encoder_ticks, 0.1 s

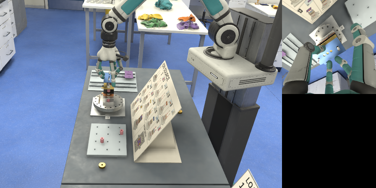R joints 15 31 105 0 44 3, 568 -140 186, 0 0 -100, 95 -32 0, 40, tips 0 -29 146, 90 -29 145, 13 23 146, -15 24 146, -89 -29 145. Torso joints 803. Base. Camera 911 1027 793, -35 -79 -50, -93 37 8
2223,2402,3241,2046,2547,2084,40,0,-29,146,90,-29,145,13,23,146,-15,24,146,-89,-29,145,803,0,0,2048

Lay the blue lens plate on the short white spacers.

2223,2405,3241,2046,2544,2085,25,0,-13,139,90,-29,145,8,11,140,-9,12,140,-90,-29,145,803,0,0,2048
